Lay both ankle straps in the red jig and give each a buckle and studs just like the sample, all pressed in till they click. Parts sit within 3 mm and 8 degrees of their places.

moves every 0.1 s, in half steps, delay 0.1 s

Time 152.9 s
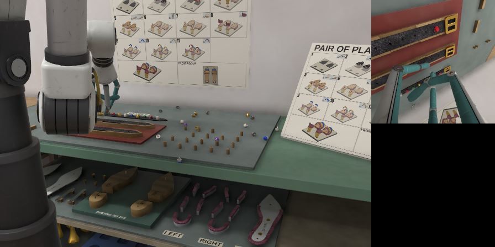C517 R430573531483585549473448581040t500482700i462478623m485508700e444538409

R529498541464612534500e524480592
R529500541467614531500e523476591
R527502540470618525500e522474588
R526504539473618523500e516470586
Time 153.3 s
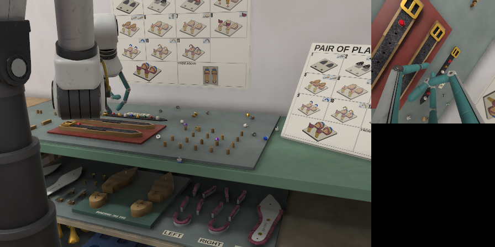C517 R436573537492592538536467587040t500482700i462478623m485508700e446535423

R524508538477620520500e520468583
R523510536481616517500e517464579
R519514529486596511500e516470563
R513516520490570506500e508478544
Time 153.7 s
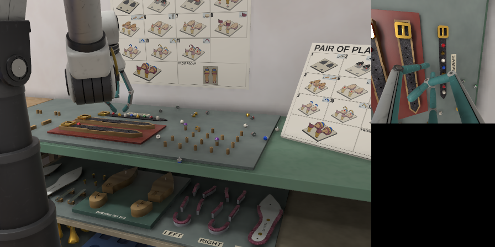C517 R440575542502597526585485550040t500482700i462478623m485508700e448530437

R506512510494540504500
hold
hold
hold
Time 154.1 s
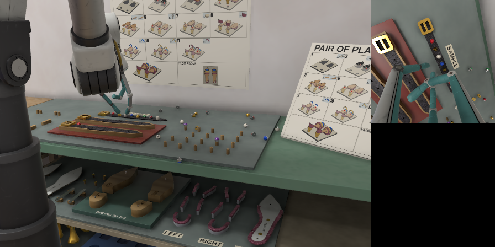C517 R443577545506598520597490522040t500482700i462478623m485508700e449528443

hold
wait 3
R508494497495482497500
R519490494489460495500
R537486487479430492500
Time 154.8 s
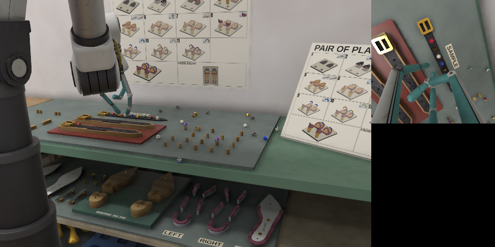C517 R443578544506598519597490523040t500482700i462478623m485508700e449527443

R553486481472406493500
R568488475467390495500
R576490472464382500500
R581492470464378505500e608460539
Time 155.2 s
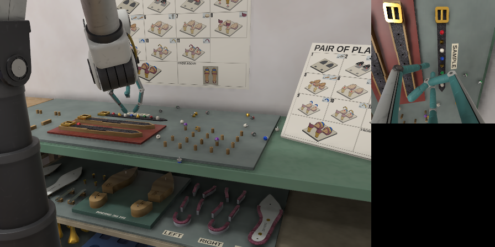C517 R450576542504600508576491564040t500482700i462478623m485508700e460525448

R584494469466378510500
R585496468468378516500
R587496467467378522500
R587496467469380527500
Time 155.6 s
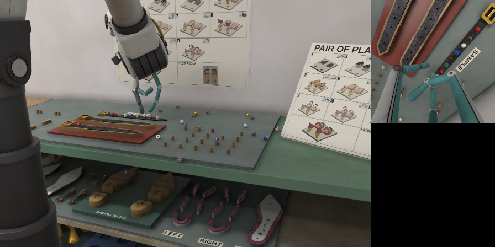C517 R464575536501600491520509598040t500482700i462478623m485508700e476519453

R587496467471380533500
R587498467473382538500e601422531
R587498467473382542500e611398536
R590500466475384548500e602388541
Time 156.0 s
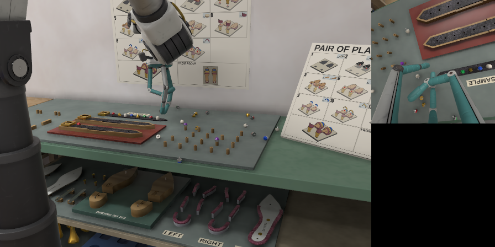C517 R477575530497596473453523585040t500482700i462478623m485508700e490510458

R591502464475388552500e562404541
R588502465476390559500e522426542
R581502466477394562500
R569502471483408558500
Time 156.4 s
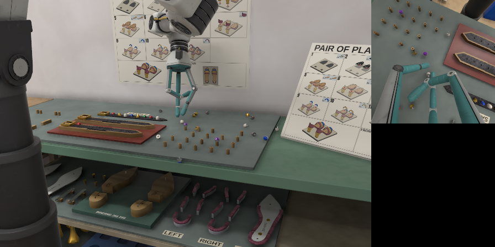C517 R492576524495590456408512537040t500482700i462478623m485508700e503495464

R556502476485422553500
R540506477486434547500e422452564
R528508478489448537500e387448576
R521498488496466522500e390454567
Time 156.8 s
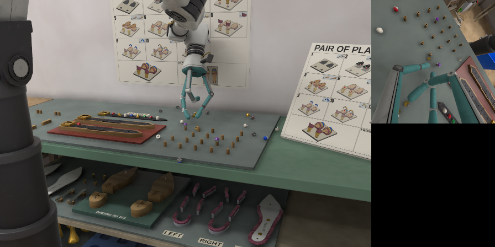C517 R502577519491582444402483491040t500482700i462478623m485508700e497488472

R517488497e424472541
hold
hold
hold
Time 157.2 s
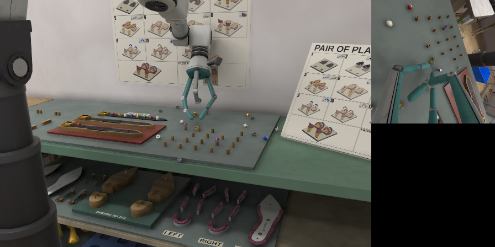C517 R505576518491580441406473477040t500482700i462478623m485508700e482482480

hold
hold
hold
hold
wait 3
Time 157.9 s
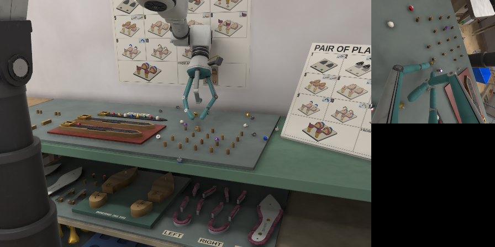C517 R506577518491580441406473477040t500482700i462478623m485508700e482482481

hold
R499504484499510502500e566502474
R501510474500520504500e594502468
R506516465499528506500e601504458
R506516461499530506500e576508463
